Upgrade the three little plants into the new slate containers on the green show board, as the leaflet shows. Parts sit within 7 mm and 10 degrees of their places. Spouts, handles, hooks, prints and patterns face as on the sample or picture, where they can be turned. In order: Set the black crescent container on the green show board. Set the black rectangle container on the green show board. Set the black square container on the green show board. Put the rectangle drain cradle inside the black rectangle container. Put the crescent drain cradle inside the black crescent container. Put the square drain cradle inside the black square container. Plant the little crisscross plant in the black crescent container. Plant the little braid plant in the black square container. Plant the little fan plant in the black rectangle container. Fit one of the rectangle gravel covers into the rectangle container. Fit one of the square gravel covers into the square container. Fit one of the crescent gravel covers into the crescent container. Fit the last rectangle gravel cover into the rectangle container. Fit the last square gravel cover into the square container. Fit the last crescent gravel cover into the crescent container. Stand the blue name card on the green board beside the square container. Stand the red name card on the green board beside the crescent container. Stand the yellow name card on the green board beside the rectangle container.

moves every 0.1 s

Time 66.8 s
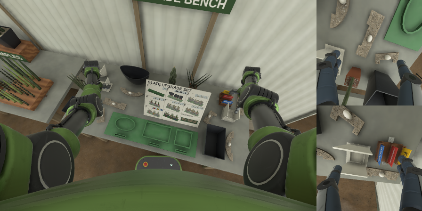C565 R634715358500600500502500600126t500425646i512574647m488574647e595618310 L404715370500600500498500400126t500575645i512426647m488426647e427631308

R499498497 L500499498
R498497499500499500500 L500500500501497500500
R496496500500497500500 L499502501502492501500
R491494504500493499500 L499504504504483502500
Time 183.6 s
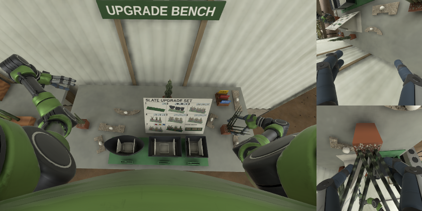C565 R622721315428569492508497400069t500456645i512541647m488542646e593647264 L370671363571570509430570513119t500569645i512432646m488432647e401631294

R484469499500498500500
R472461499500497501500
R462458498500496501500
R455457497500496500500 L500499499
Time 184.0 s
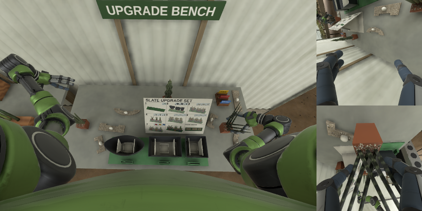C565 R614709315429569490511497401069t500456645i512541646m488542646e583651260 L370671363573567508432572513119t500569645i512432646m488432647e400630294

R452458497500495499500
R450460497500495499500
R448462497500495499500
R446465497500494500500
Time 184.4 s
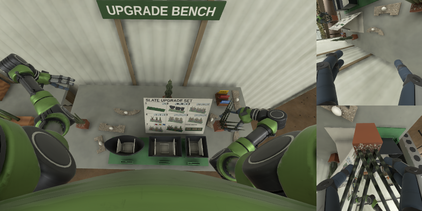C565 R600697314431571486516496401069t500456645i512541647m488542646e569655254 L370671363573567508432572513119t500569645i512432646m488432647e400630294

R445469498501492500500
R444473498501490500500
R442477498501489500500
R440480498500487501500
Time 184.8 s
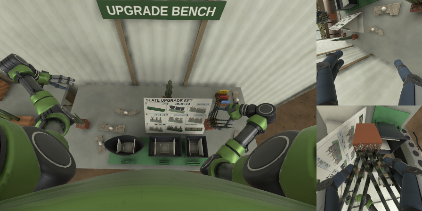C565 R579686314434572479527497404069t500456645i512541647m488542646e560657248 L370671363573567508432572513119t500569645i512432646m488432647e400630294

R439483497500484501500
R439487496500482502500
R438489494500480502500
R438491493499479502500
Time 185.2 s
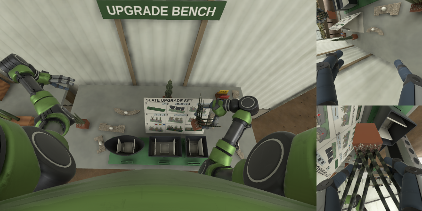C565 R560681313438571468543496410069t500456645i512541647m488542646e555657243 L370671363573567508432572513119t500569645i512432646m488432647e401630295

R438492493499478502500
R438494492499478502500
R438494491500478502500
R438494491500478502500
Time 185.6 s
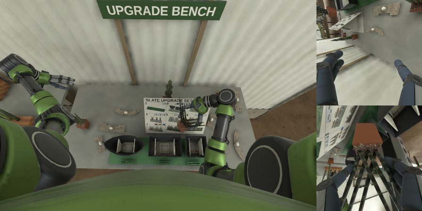C565 R539679310448570452565496424068t500456645i512541647m488542646e556657242 L370671363573567508432572513119t500569645i512432646m488432647e401630295

R438494490500478502500
R437494490500478502500
R437494489501479502500
R437494488501479502500
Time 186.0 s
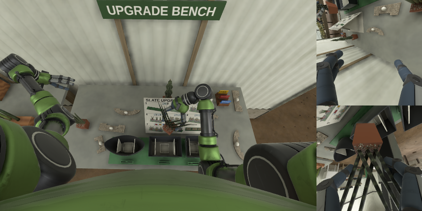C565 R515676306463570438584497447068t500456645i512541646m488542646e556657247 L370671363573567508432572513119t500569645i512432646m488432647e401630294

R437494487501480502500
R437494486501480502500
R438495486501481502500
R438497484501481502500
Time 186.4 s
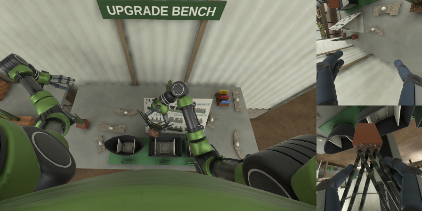C565 R494675301478570432595498468068t500456645i512541647m488542646e553656255 L370671363573567508432572513119t500569645i512432646m488432647e401630294

R438499483500482502500
R438501481500483501500
R439505480500485501500
R441510478500485500500
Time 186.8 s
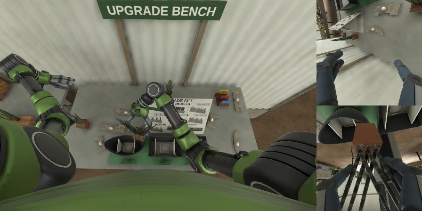C565 R474675295493570429599499489068t500456645i512541647m488542646e544654263 L370671363573567508432572513119t500569645i512432646m488432647e401630294

R444517477500486499500
R447524476500487499500
R456532479500489499500
R469539485501492499500
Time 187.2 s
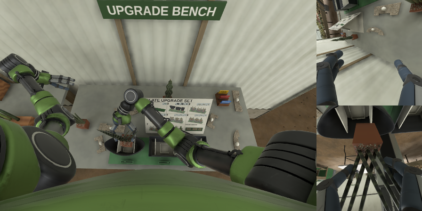C565 R456683287506569428600497505068t500456645i512541647m488542646e533650268 L370671363573567508432572513119t500569645i512432646m488432647e401630294

R482538491
R493531496
R498519499
hold
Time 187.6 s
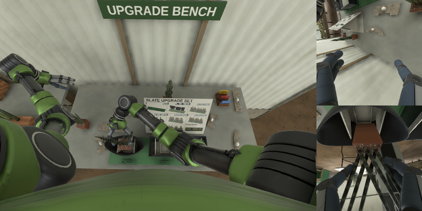C565 R451694285509569429600496509068t500456645i512541647m488542646e529649269 L371671363573567508432572513119t500569645i512432646m488432647e402630294

R501502499
hold
hold
hold
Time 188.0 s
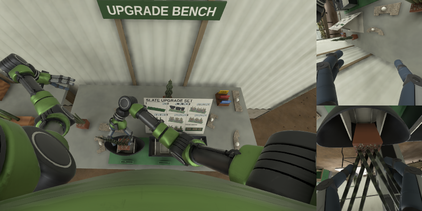C565 R451695285509570429600497509068t500456645i512541647m488542646e529649269 L370671363573567508432572513119t500569645i512432646m488432647e401630294

hold
L503498499
R502498499
hold
hold
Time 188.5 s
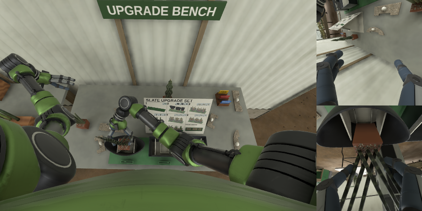C565 R451695285509570429600497509068t500456645i512541647m488542646e529649269 L371670363573567508432572513119t500569645i512432646m488432647e402631294

L501499498
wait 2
R501501499
R500503499501499500500
R500507499502499500500
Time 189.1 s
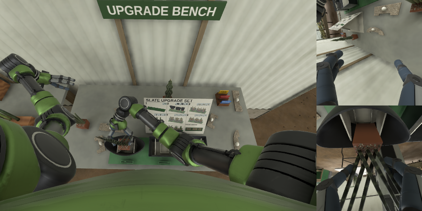C565 R451696285509570429600497509068t500456645i512541647m488542646e529649269 L371671363573567508432572513119t500569645i512432646m488432647e402631294

R499510499503499500500
R500515499
R500519500
R501522500501500500500
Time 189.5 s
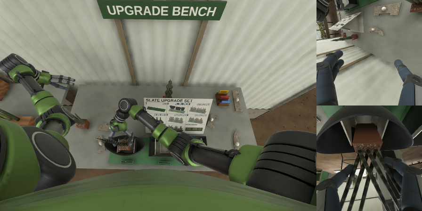C565 R451701285510572431599496510068t500456645i512541647m488542646e528649270 L371671363573567508432572513119t500569645i512432646m488432647e402631294

R501523500
R501522499
R501520499
R501516499
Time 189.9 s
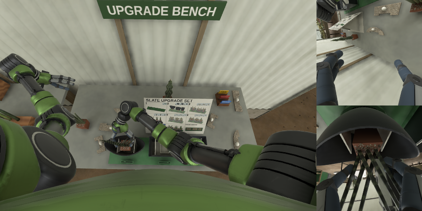C565 R451709285510572431599496510068t500456645i512541647m488542646e527648270 L371671363573567508432572513119t500569645i512432646m488432647e402631294

R501513499
R501511499
R501509499
R501507499
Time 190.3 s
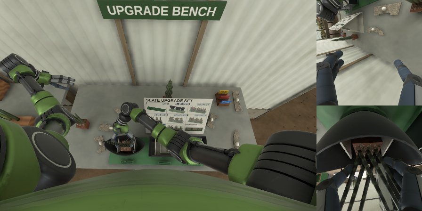C565 R451713285510572431599496510068t500456645i512541647m488542646e526647271 L371671363573567508432572513119t500569645i512432646m488432647e402631294

R501504499
R501502499
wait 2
Rt500507499i500493499m500495500
R501499499t500502500i500497500m500498500
R501498499t500499500i500501500m500501500
R501497500t500498500i500502500m500502500
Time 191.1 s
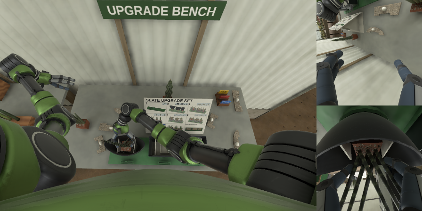C565 R451714286509572431599496510070t500455645i512542647m488543646e526647272 L371671363573567508432572513119t500569645i512432646m488432647e401631294

R501497502t500497500i500504500m500503500
R501497507t500496500i500505500m500504500
R501494517t500488500i500512500m500513500
R502489527t500482500i500519500m500523499
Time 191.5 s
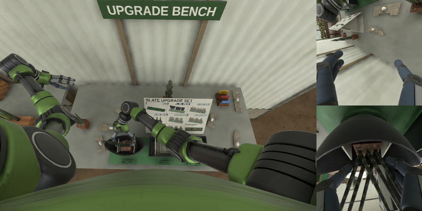C565 R451713288509572431599496510082t500449645i512548647m488549646e525647273 L371670363573567508432572513119t500569645i512432646m488432647e402631294

R506479541502501501500t500486500m500520499
R512469550503503501500m500509500
R521458555506506501500m500500501
R530451553507509501500m500497501
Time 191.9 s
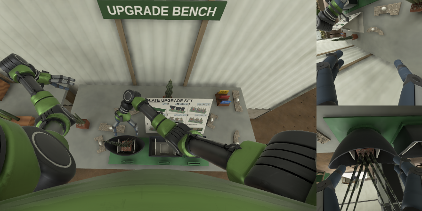C565 R454704304506574433600497506112t500435645i512563647m488566646e526644279 L371671363573567508432572513119t500569645i512432646m488432647e402631294

R537448550508511502500
R543448548508513503500
R547451548507515503500
R550455549505516503500
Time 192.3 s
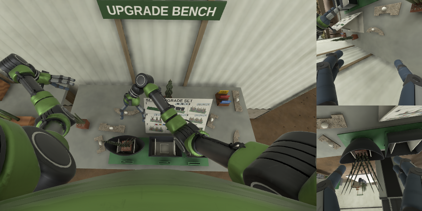C565 R466687321494580440600500491111t500435645i512563647m488564647e534647280 L371670363573567508432572513119t500569645i512432646m488432647e401631294

R553460550504518503500
R556465550502518503500
R559469550501519504500
R560471550500519504500
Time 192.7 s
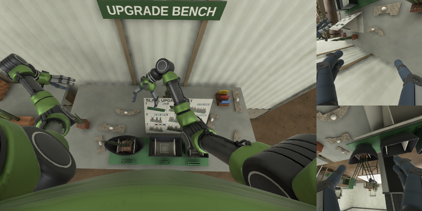C565 R484674339479581446595505470111t500435645i512563647m488564647e543647284 L371671363573567508432572513119t500569645i512432646m488432647e401630294

R560474551500519504500
R560476552499519504500
R561480553499520505500
R561484554499520505500
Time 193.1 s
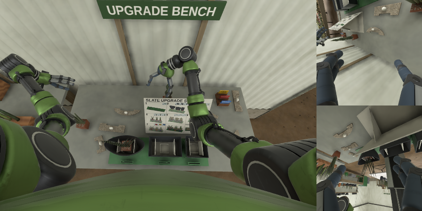C565 R504666357463579452586510449111t500435645i512563647m488564647e551644291 L370671363573567508432572513119t500569645i512432646m488432647e401631294

R560492555499521505500
R558502555498521504500
R553522549498522502500
R548541541497521500500
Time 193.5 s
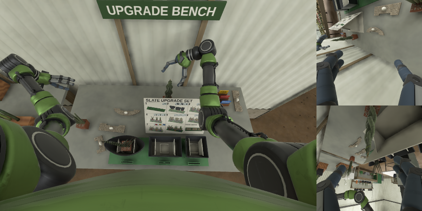C565 R523666376447576461570512429111t500435645i512563647m488564647e560639299 L370671363573567508432572513119t500569645i512432646m488432647e401631294

R540559528497520498500
R534570517497519496500
R527577506497518494500
R521578499496517493500
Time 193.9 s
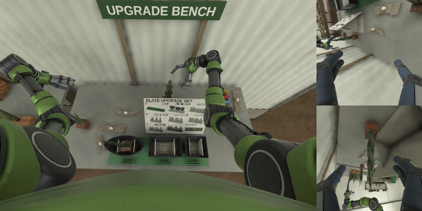C565 R535688384442576471552507415111t500435645i512563647m488564647e565638300 L370671363573567508432572513119t500569645i512432646m488432647e401631294

R512571493497514493500
R502559490498511494500
R494539490499507496500
R490521491
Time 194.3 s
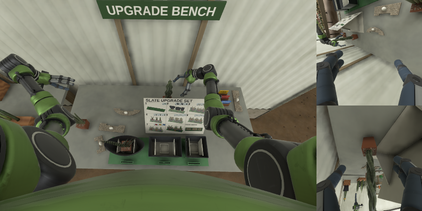C565 R537709383443578476540501408111t500435645i512563647m488564647e564640297 L370671363573567508432572513119t500569645i512432646m488432647e401630294

R492508494
R496502496
hold
hold
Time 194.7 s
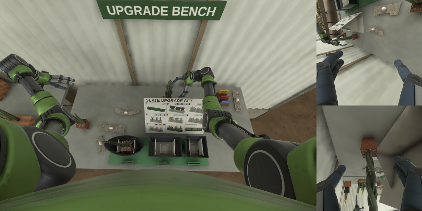C565 R535711381443579476539500408111t500435645i512563647m488564647e563641296 L370671363573567508432572513119t500569645i512432646m488432647e401630294

hold
Rt500509500i500492500m500492500
R500498498t500513500i500488500m500489500
R497500497t500512500i500488500m500489500
R492502496t500512500i500488500m500489500
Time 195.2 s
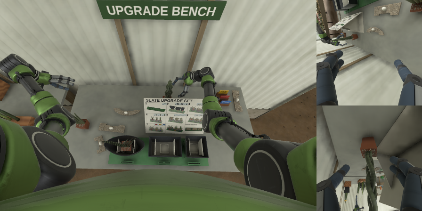C565 R535711381443579476539500408090t500446645i512553647m488554647e563641296 L370671363573567508432572513119t500569645i512432646m488432647e401630294

R484506492500499500500t500512500i500488500m500489500
R477508489t500512500i500488500m500489500
R474509487t500506500i500490500m500488500
R476507489t500505500i500495500m500495500
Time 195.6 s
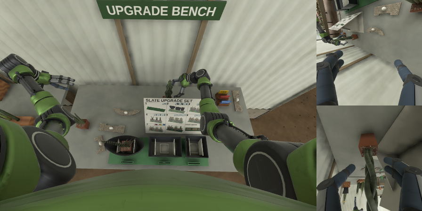C565 R528714378444579476540500408064t500459645i512540647m488541647e560643293 L370671363573567508432572513119t500569645i512432646m488432647e401630294

R480506490t500504500i500496500m500495500
R485505492t500503500i500498500m500499500
R489503494t500506499i500495499m500495499
R493502495t500502500i500499500m500498500
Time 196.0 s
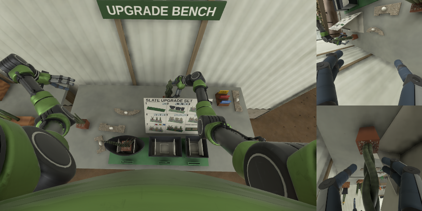C565 R522716376444579476540500408056t500463645i512536646m488537647e558645291 L370671363573567508432572513119t500569645i512432646m488432647e401631294

Rt500500501
Rt500498500
Rt500499500
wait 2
Rt500505500i500495500m500495500
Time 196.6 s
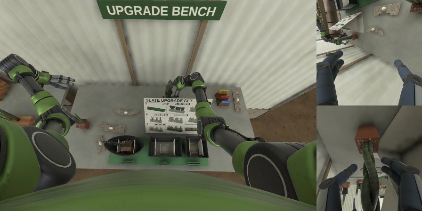C565 R521716375444579476540500408055t500463645i512535647m488536647e558645290 L370671363573567508432572513119t500569645i512432646m488432647e401630294

hold
Rt500505500i500495500m500495500
Rt500505500i500495500m500495500
Rt500505500i500495500m500495500
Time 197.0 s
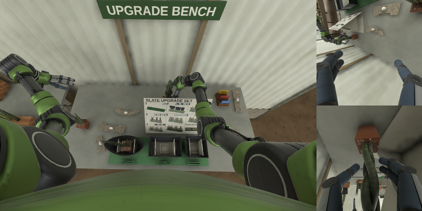C565 R521716375444579476540500408043t500470645i512529647m488530647e558645290 L370671363573567508432572513119t500569645i512432646m488432647e401630294

Rt500505500i500495500m500495500
Rt500505500i500495500m500495500
Rt500505500i500495500m500495500
Rt500505500i500495500m500495500
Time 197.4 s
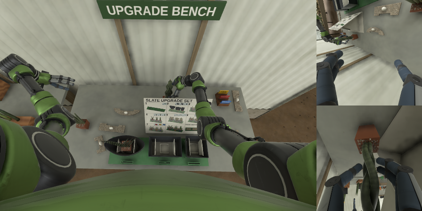C565 R521716375444579476540500408031t500476645i512523647m488524647e558645290 L370671363573567508432572513119t500569645i512432646m488432647e401630294

Rt500505500i500495500m500495500
Rt500505500i500495500m500495500
Rt500499500i500495500m500499500
Rt500499500i500495500
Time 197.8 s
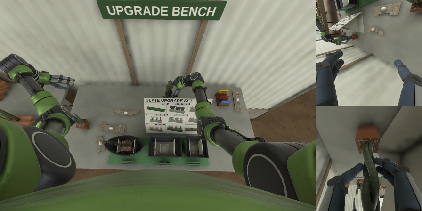C565 R521716375444579476540500408025t500478646i512519647m488522647e558645290 L370671363573567508432572513119t500569645i512432646m488432647e401630294

Rt500502499i500499500m500498499
Rt500507498i500498499m500495498
Rt500511497i500496498m500493498
Rt500512496i500494497m500491497
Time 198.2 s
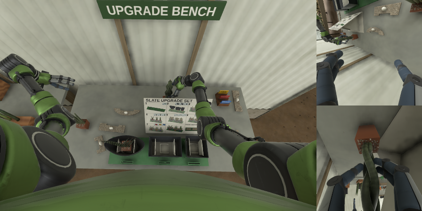C565 R521716375444579476540500408023t500479645i512518647m488522647e558645290 L370671363573567508432572513119t500569645i512432646m488432647e401630294

Ri500493498
R501497499t500510497i500493498
R501493499
R504487499
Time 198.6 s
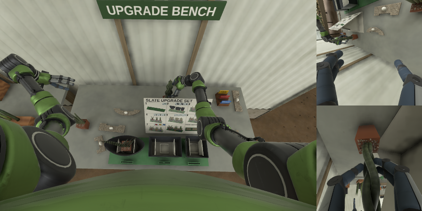C565 R521715375444579476540500408023t500480645i512518646m488522647e558645290 L370671363573567508432572513119t500569645i512432646m488432647e401630294

R509481499
R521475499500501500500
R535472498500502501500
R547471496500504501500
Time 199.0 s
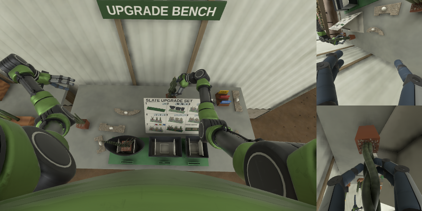C565 R527709375443579477539500408023t500480645i512518646m488522647e560646287 L370671363573567508432572513119t500569645i512432646m488432647e401630294

R554472495500504501500
R557473494500505500500
R558475494499505500500
R557476493499506500500
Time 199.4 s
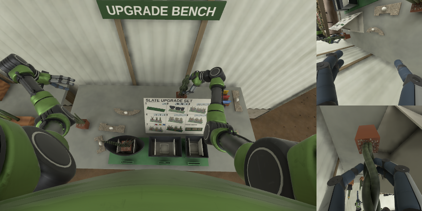C565 R545700374442579480533500406023t500480645i512518646m488522647e565648284 L370670363573567508432572513119t500569645i512432646m488432647e401630294

R557477492500506500500
R558477491500506500500
R558478491500506500500
R558477491500506500500
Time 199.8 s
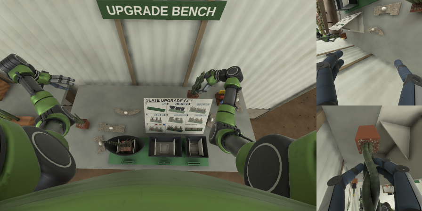C565 R564692372440578484526500403023t500480645i512518646m488522647e571648282 L370671363573567508432572513119t500569645i512432646m488432647e401630294

R558477490500507499500
R558478488499507499500
R558478488499508500500
R557478487500508500500
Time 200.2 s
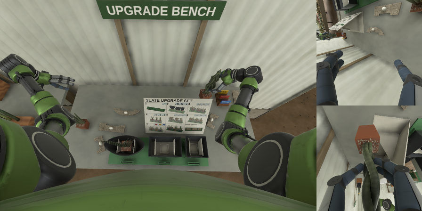C565 R586684368439579490516500401023t500480645i512518646m488522647e578646282 L370670363573567508432572513119t500569645i512432646m488432647e401630294

R557478486500508500500
R557478485500508499500
R557478485500508499500
R556478485500508499500
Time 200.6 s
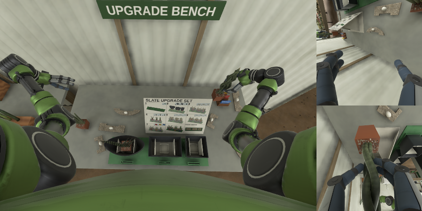C565 R605677363439579496507500400023t500480645i512518646m488522647e585644281 L370670363573567508432572513119t500569645i512432646m488432647e400630294

R556478484499508499500
R554478485499508499500
R550479485499508499500
R542483487500507499500
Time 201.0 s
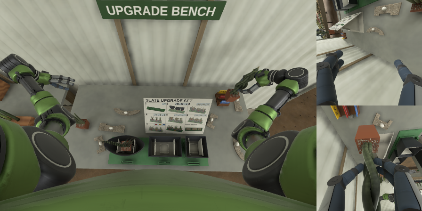C565 R621671359439579500498499400023t500480645i512518646m488522647e594641281 L370670363573567508432572513119t500569645i512432646m488432647e400630294

R530487490
R518492493500502500500
R508495497500501500500
hold
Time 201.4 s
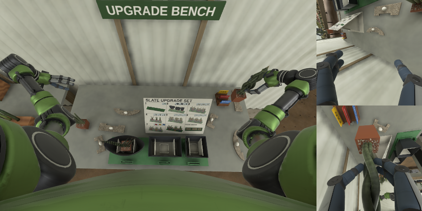C565 R629668357440580503494499400023t500480645i512518646m488522647e598638281 L370670363573568508432572513119t500569645i512432646m488432647e400630294

hold
hold
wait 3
R499499498
hold
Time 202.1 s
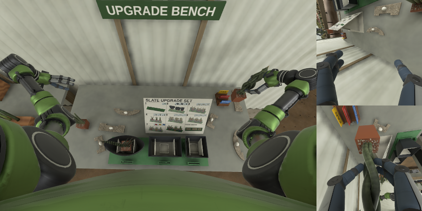C565 R629668357440580503494499400023t500480645i512518646m488522647e598639281 L370670363573568508432572513119t500569645i512432646m488432647e400630294

hold
hold
hold
B498501500
B493506500
